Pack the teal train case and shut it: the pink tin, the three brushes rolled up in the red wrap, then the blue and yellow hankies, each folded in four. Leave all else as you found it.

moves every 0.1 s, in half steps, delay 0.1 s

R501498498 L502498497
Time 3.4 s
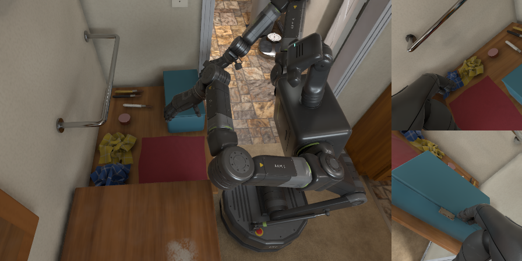C553 R534720490500600500400500495096t515488623i521606624m504606625r487607622l472604602e609616511 L500687409500600500600500505096t515512623i521394624m504394625r487393622l472396602e534649331

R498492496500502500500t500506501i500494501m500494500r500494500l500496502 L507498483500504500500
R494482491500504500500t500511501i500489501m500488500r500488500l500491504 L515498460500508500500
R490470483500508500500t500511501i500488501m500488500r500488500e497482479 L525498435500512500500
R487464479500510500500t500512500i500488500m500488500r500488500e501484481 L531498415500516500500
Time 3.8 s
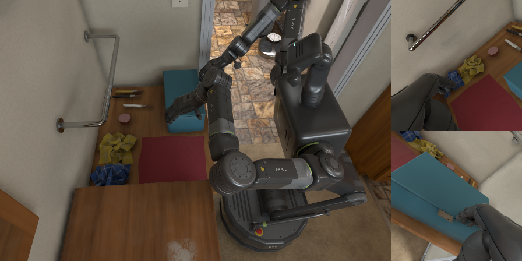C553 R533718489500600500400500497086t515496624i521597626m504598625r487598622l472598605e609614510 L501687404500600500600500502096t515512623i521394624m504394625r487393622l472396602e534650327

R486462478502512501500t500512500i500489500m500488500r500488500l501495503e502484479 L535498405500518500500
R484460477502512501500t500512500i500489500m500488500r500488500l501491503e500482476 L537498399500520500500
R484458474500512500500t500513500i500489500m500488500r500488500l501486503e502486479 L539498393500522500500
R482456476500514500500t500511500i500489500m500488500r500488500l500484501e504492491 L539496389500522500500
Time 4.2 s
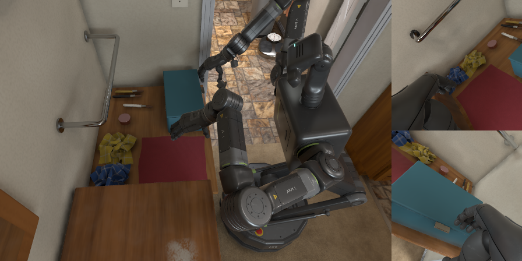C553 R529710485500600500400500505058t515510624i521583626m504583625r488583622l473589609e609610505 L508687384499600500599500488096t515512623i521394624m504394625r487393622l472396602e542653306

R482456476500514500500t500510500i500490500m500490500r500494500l500488500e504498498 L541498390500522500500
R482456476500512500500t500502500i500494500m500495500r500495500l500497500e502502504 L539498396501522498500
R484460477500510500500t500502500m500497500r500497500l500497500e499508509 L535498405499520497500
R485464480499510502500t500499500i500499500m500499500e497510515 L531498412498518499500
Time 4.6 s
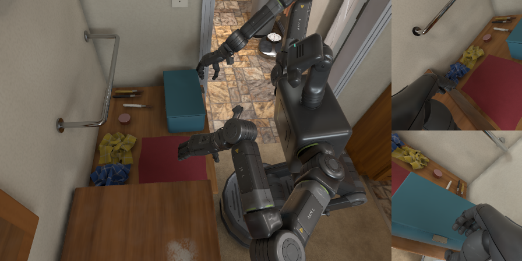C553 R525701480500600500401500515038t515519624i521572626m504573625r488574622l473577609e609610504 L516687362500600501596501472096t515512623i521394624m504394625r487393622l472396602e558660283

R488472485499510502500t500507499i500496499m500498499e494510515 L526498426500514500500
R491476489500508500500t500502500i500499500m500499500e493508510 L522498443500512500500
R493484493t500505499i500498499m500498499e494504505 L513498463
Rt500499500i500502500m500501500e498502503 L506498485
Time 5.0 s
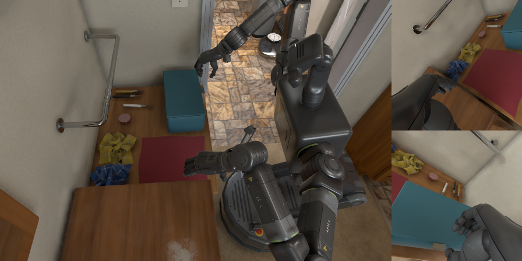C553 R523696477500600500402500521032t515523624i521570625m504571625r488572622l473574609e608611506 L521687347499600500593501463096t515512623i521394624m504394625r487393622l472396602e575666272

Rm500501500
hold
hold
hold
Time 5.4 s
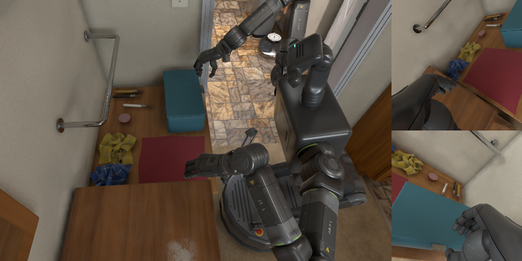C553 R522696477500600500402500521034t515522624i521571625m504571625r488572622l473574609e608612507 L522687346500600500593500463096t515512623i521394624m504394625r487393622l472396602e577666271

hold
R503496499
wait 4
R501498503499502502500
R500496507499504502500
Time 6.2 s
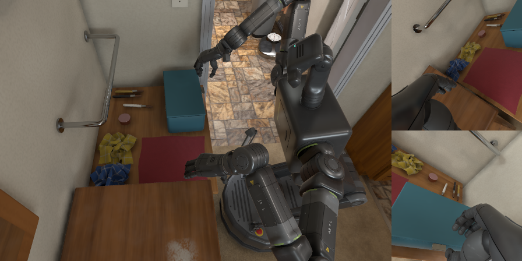C553 R523695476500600500402500521034t515522624i521571625m504571625r488572622l473574609e608612506 L521687346500600500593500463096t515512623i521394624m504394625r487393622l472396602e577666271

R501494513496506502500
R501492520492510504500e517518521
R502490526489512505500e523526530
R503490531489516505500e526532532 L502496501
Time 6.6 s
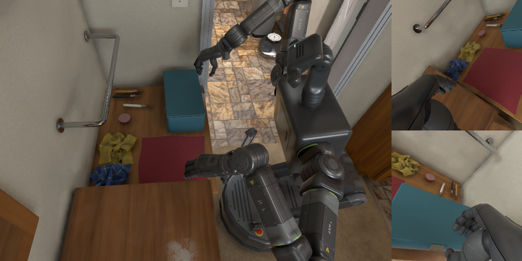C553 R522695479498600497403499525034t515522624i521571625m504571625r488572622l473574609e611613508 L521687346500600500593500463096t515512623i521394624m504394625r487393622l472396602e577666271

R502492536487518505500e530538535
R503494538484520506500e533544537
R503496538479520505500e532550541
R504500537478520504500e530560545
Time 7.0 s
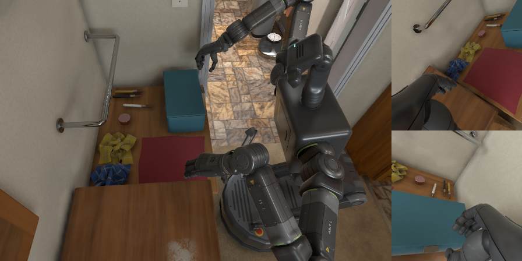C553 R522693485493599488407498537034t515522624i521571625m504571625r488572622l473574609e617621516 L522687346500600500593500463096t515512623i521394624m504394625r487393622l472396602e577666271

R504506534476520503500e526566544
R503514528474520502500e518574544
R500518522473518501500e513582545
R494522513473514501500e502586543
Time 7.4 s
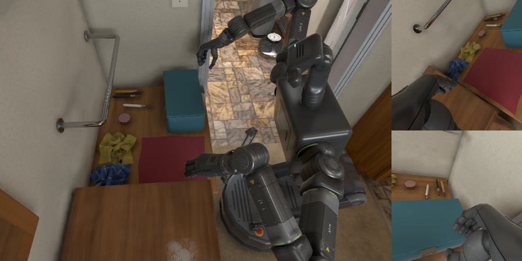C553 R523694492488595471413504550034t515522624i521571625m504571625r488572622l473574609e622635525 L522687346500600500593500463096t515512623i521394624m504394625r487393622l472396602e577666271

R491528503472512498500e494588542
R487530491472508495500e479590539
R481532478473504494500e465588534
R478530465477502491500e452584528
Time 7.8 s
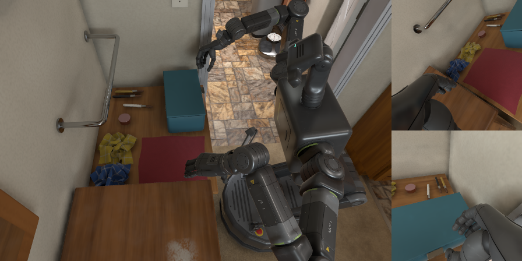C553 R521700492485587453418516555034t515522624i521571625m504571625r488572622l473574609e621654534 L522687347500600500593500463096t515512623i521394624m504394625r487393622l472396602e577666271

R475530454480498491500e442578521
R471524446482494490500e429570515
R470518438488490489500e420556511 L501498498
R471514432493488488500e411540502
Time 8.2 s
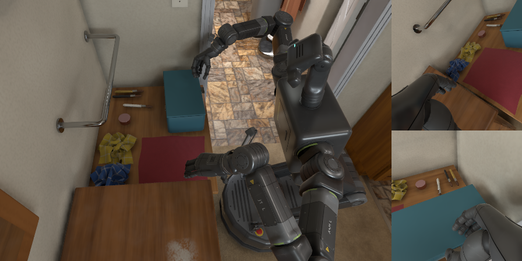C553 R516706483491580440419529551034t515522624i521571625m504571625r488572622l473574609e609670538 L521687347500600500593500463096t515512623i521394624m504394625r487393622l472396602e577666271

R474510432498486489500e411528495
R474504432502486489500e410514490 Le498498499
R476500435508486491500e409498484
R480496440516490491500e410482480
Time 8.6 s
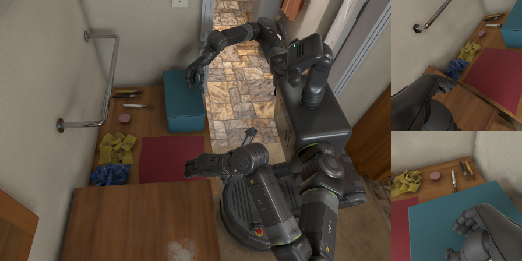C553 R510709469504578438417538542034t515522624i521571625m504571625r488572622l473574609e591676538 L521687346500600500593500463096t515512623i521394624m504394625r487393622l472396602e577666271

R484496453520496489500e416470474
R486494464524500490500e426460474
R489492478528506490500e435452468 Le501496498
R491490489532512493500e439448466
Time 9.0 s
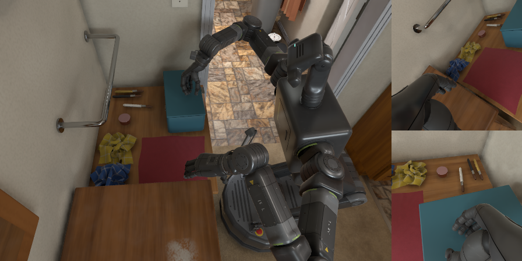C553 R507708460512585449418538543034t515522624i521571625m504571625r488572622l473574609e573671533 L521687346500600500593500463096t515512623i521394624m504394625r487393622l472396602e577667271

R489484498534514496500e450440463 Le504496498
R488480507534516499500e458436462
R488474514532518503500e470438465
R490472515531518504500e476442467
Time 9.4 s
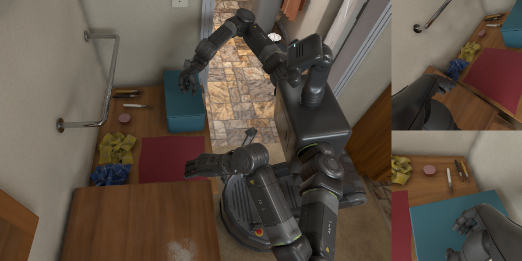C553 R504706460512594469425529559034t515522624i521571625m504571625r488572622l473574609e563659525 L521687346500600500593500463096t515512623i521394624m504394625r487393622l472396602e577666271

R492472519530518506500e481448468
R492468519527516506500e485450468
R494470520522514507500e492458473
R496474517517512507500e497464479
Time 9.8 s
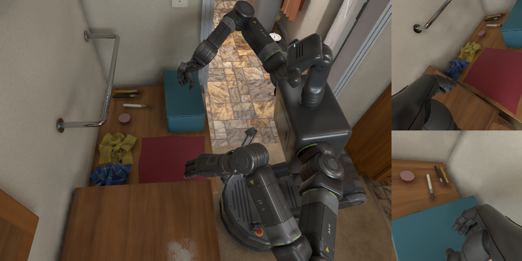C553 R501701464505599488432512573034t515522624i521571625m504571625r488572622l473574609e559648519 L521687346500600500593500463096t515512623i521394624m504394625r487393622l472396602e577666271

R497478515515510506500e498472484
R499482512512508503500e497480486
R500488507508506503500e497488491
Re499494497
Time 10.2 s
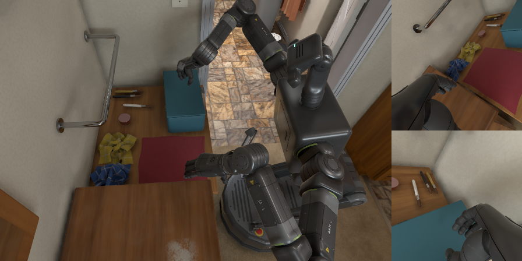C553 R500696468501600499438501578034t515522624i521571625m504571625r488572622l473574609e558642515 L521687346500600500593500463096t515512623i521394624m504394625r487393622l472396602e577666271

hold
hold
hold
B502500503
B511500513
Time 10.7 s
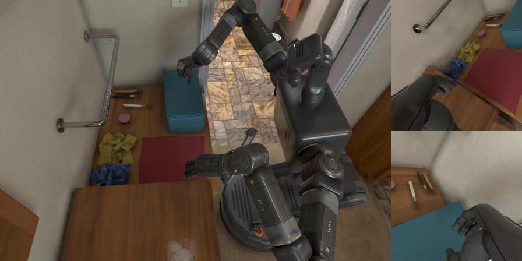C553 R500696468500600500439500579034t515522624i521571625m504571625r488572622l473574609e558641515 L521687346500600500593500463096t515512623i521394624m504394625r487393622l472396602e577666271

B526501529
B540502545
R489504498 B549502555
B552502559
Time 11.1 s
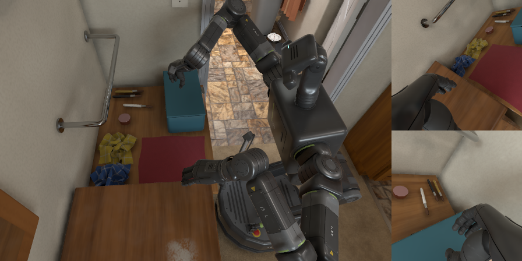C553 R487695458499600500433500574034t515522624i521571625m504571625r488572622l473574609e540641508 L518686338499600500595501470096t515512623i521394624m504394625r487393622l472396602e578666267

B551503558
B543503550
B531501537
B517500520
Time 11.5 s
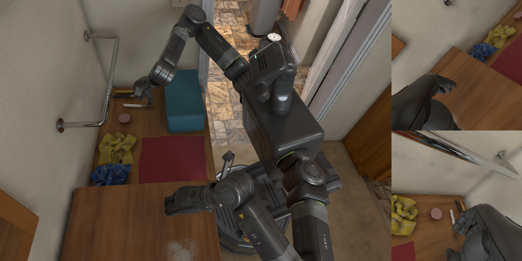C553 R457696431501600500422500562034t515522624i521571625m504571625r488572622l473574609e503641491 L507687318500600500599500486096t515512623i521394624m504394625r487393622l472396602e580666258

hold
hold
hold
hold
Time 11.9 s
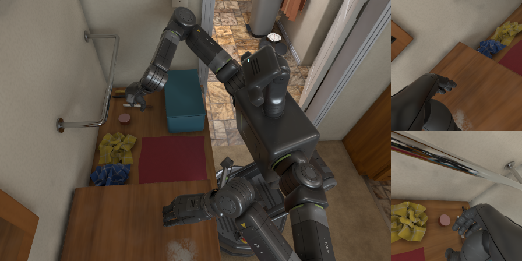C553 R453695426500600500420500559034t515522624i521571625m504571625r488572622l473574609e496641486 L507686314500600500599500490096t515512623i521394624m504394625r487393622l472396602e581666256

hold
hold
hold
hold
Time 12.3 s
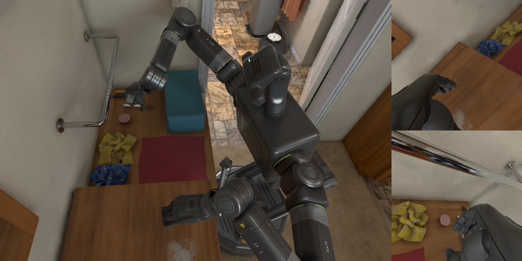C553 R453696425500600500420500559034t515522624i521571625m504571625r488572622l473574609e496641486 L506687314500600500599500489096t515512623i521394624m504394625r487393622l472396602e581666257

hold
hold
R502518511500510500500
R505540525500518500500
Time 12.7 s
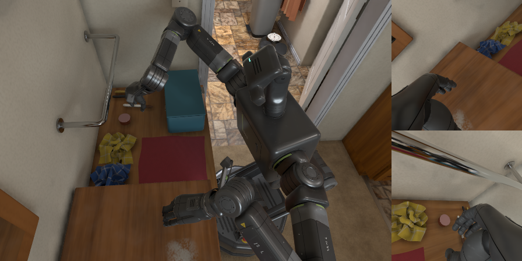C553 R453696426500600500420500559034t515522624i521571625m504571625r488572622l473574609e496641486 L507687314500600500599500489096t515512623i521394624m504394625r487393622l472396602e581666257

R506560538500526500500
R507568543500532500500
R507574546500534500500e492530509
R506574548500536500500e493528507
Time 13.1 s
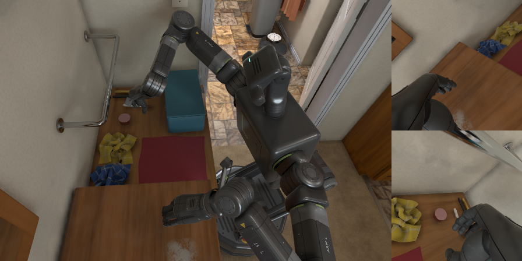C553 R454707432500600500431500572034t515522624i521571625m504571625r488572622l473574609e495646488 L507687314500600500599500489096t515512623i521394624m504394625r487393622l472396602e581666257

R505568549500534500500e495532511
R502562550500534500500e497532512
R500552550500530500500e502526516
R497544551500528500500
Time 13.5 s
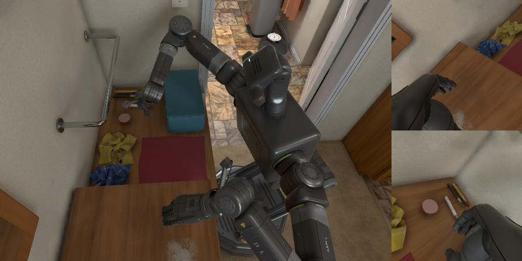C553 R454722442500600500451500587034t515522624i521571625m504571625r488572622l473574609e494652491 L507687314500600500599500489096t515512623i521394624m504394625r487393622l472396602e581666257

R495538550502528501500
R492538550502530501500
R488534553500528500500
R486532556499526502500
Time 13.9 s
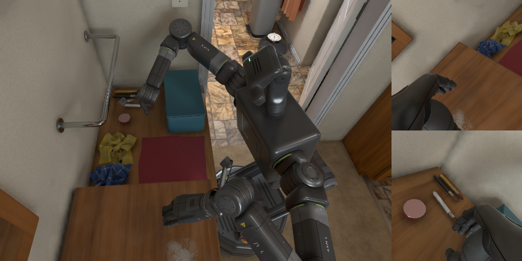C553 R453731452500600500470500595034t515522624i521571625m504571625r488572622l473574609e494657494 L507687314500600500599500489096t515512623i521394624m504394625r487393622l472396602e581666257

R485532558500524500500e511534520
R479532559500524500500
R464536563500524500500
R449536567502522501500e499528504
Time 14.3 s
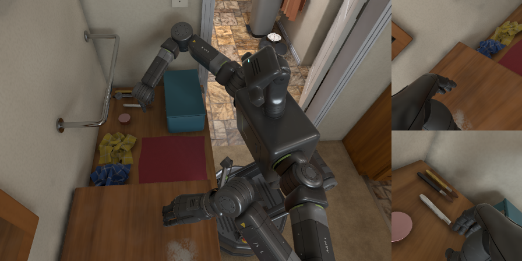C553 R449739464501600500488500599034t515522624i521571625m504571625r488572622l473574609e496664498 L507687314500600500599500489096t515512623i521394624m504394625r487393622l472396602e580667256

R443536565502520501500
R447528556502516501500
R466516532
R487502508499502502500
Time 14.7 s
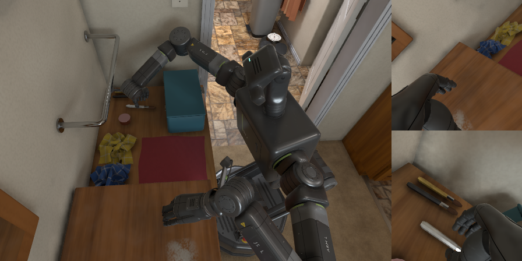C553 R438746478501600500503500600034t515522624i521571625m504571625r488572622l473574609e495669497 L507687314500600500599500489096t515512623i521394624m504394625r487393622l472396602e581666257

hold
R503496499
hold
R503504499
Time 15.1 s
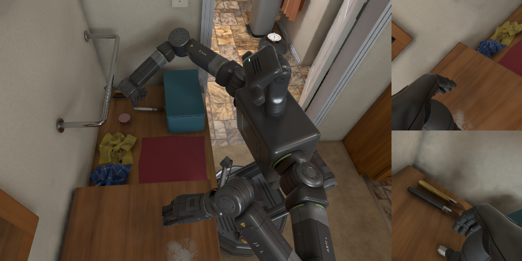C553 R436747479500600500504500600034t515522624i521571625m504571625r488572622l473574609e495669497 L507687314500600500599500489096t515512623i521394624m504394625r487393622l472396602e581666257

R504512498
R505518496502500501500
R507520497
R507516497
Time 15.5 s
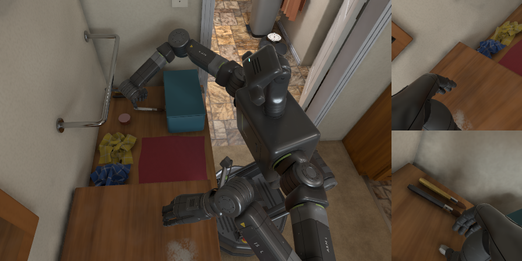C553 R437749479500600500504500600034t515522624i521571625m504571625r488572622l473574609e494670496 L507687314500600500599500489096t515512623i521394624m504394625r487393622l472396602e581666257

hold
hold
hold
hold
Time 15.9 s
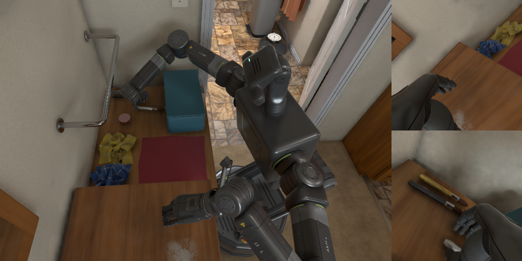C553 R437751478500600500504500600034t515522624i521571625m504571625r488572622l473574609e494671496 L507687314500600500599500489096t515512623i521394624m504394625r487393622l472396602e581666257

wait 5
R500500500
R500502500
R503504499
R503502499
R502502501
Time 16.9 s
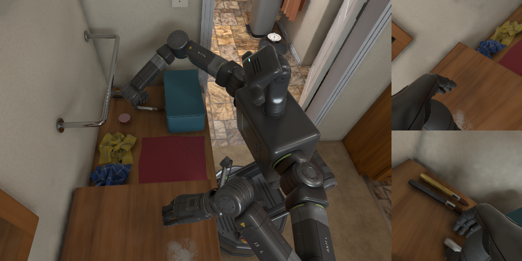C553 R437752478500600500504500600034t515522624i521571625m504571625r488572622l473574609e494671496 L506687314500600500599500489096t515512623i521394624m504394625r487393622l472396602e581666257

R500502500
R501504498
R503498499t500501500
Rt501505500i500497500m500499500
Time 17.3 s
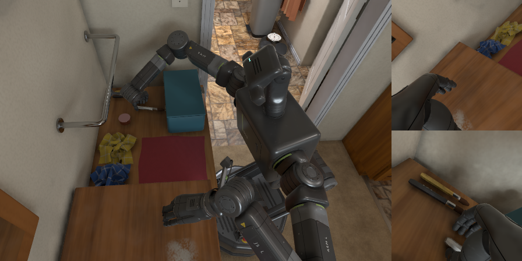C553 R437753478500600500504500600034t515523624i521572625m504571625r488572622l473574609e493671496 L507687314500600500599500489096t515512623i521394624m504394625r487393622l472396602e581666257

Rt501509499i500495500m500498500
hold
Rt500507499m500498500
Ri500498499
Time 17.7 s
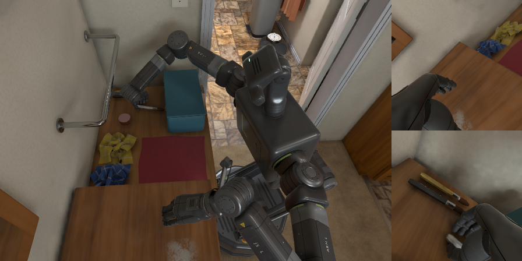C553 R437753479500600500504500600023t516530623i521568625m504570625r488572622l473574609e494671496 L507687314500600500599500489096t515512623i521394624m504394625r487393622l472396602e581666257

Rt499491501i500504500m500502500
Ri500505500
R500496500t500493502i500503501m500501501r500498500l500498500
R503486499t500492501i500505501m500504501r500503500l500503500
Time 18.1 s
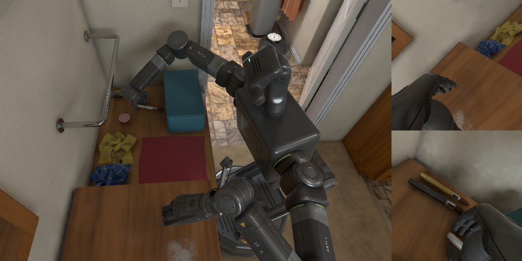C553 R437753479500600500504500600031t515525624i521571625m504571625r488572622l473574609e493671496 L507687314500600500599500489096t515512623i521394624m504394625r487393622l472396602e581666257

R507470500t500493500m500503500
R516468498500502500500t500495500i500503500
R524482497498506499500t500499500
R534494496498510499500
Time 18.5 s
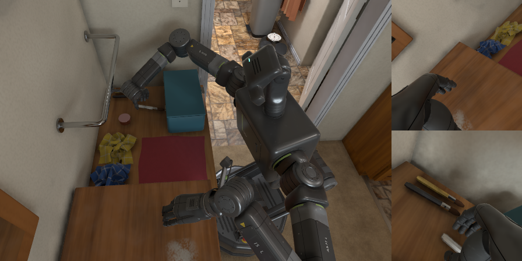C553 R439748478500600500504500600041t515518624i521574626m504574625r488575622l472577609e495670498 L507687314500600500599500489096t515512623i521394624m504394625r487393622l472396602e581666257

R541498494500514500500
R542498492500516500500
R534498492500514500500
R524498497500510500500
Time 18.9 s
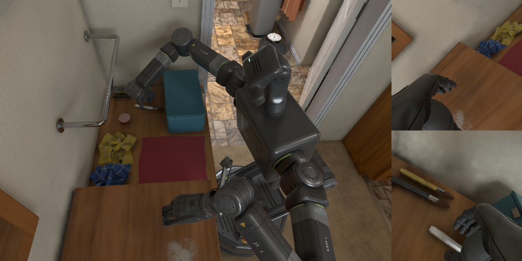C553 R447748477500600500514500599040t515519625i521574626m504574625r488575622l472577609e497671500 L507687314500600500599500489096t515512623i521394624m504394625r487393622l472396602e581666257

hold
hold
hold
R503506499t500504500i500496500m500497500r500496500l500497500
R503514499t500505499i500497499m500499500r500495500l500495500
